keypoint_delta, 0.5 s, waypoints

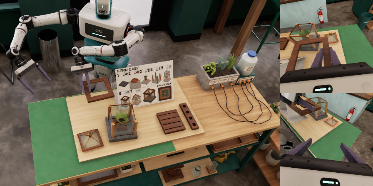R -486 1399 1233, 67 62 -42, -53 0 -85, 128. L -194 1387 1209, 28 65 -71, -93 0 -37, 28. Base. Camera 1600, 8 75 66, 99 -11 0

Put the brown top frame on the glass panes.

R500500500500500499498500500 L577451423512498506460498482 B500500500
